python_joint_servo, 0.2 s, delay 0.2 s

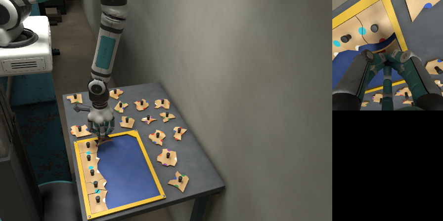R joints 18 60 134 0 -14 -31, 313 -82 920, 0 0 -100, 98 22 0, 10, tips 0 -13 146, 12 -4 146, 8 11 145, -8 11 146, -12 -4 146. Torso joints 966. Base. Camera 219 -977 1751, 31 73 -62, 94 -32 9
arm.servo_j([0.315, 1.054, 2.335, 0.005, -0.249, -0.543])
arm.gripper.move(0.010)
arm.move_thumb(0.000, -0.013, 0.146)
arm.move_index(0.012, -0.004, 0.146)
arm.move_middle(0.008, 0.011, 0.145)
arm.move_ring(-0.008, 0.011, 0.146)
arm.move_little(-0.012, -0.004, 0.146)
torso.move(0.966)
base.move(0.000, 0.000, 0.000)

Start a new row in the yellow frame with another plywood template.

arm.servo_j([0.318, 1.145, 2.274, 0.007, -0.277, -0.540])
arm.gripper.move(0.000)
arm.move_thumb(0.000, -0.002, 0.140)
arm.move_index(-0.002, 0.000, 0.137)
arm.move_middle(0.001, 0.001, 0.138)
arm.move_ring(0.000, -0.002, 0.137)
arm.move_little(0.001, 0.000, 0.138)
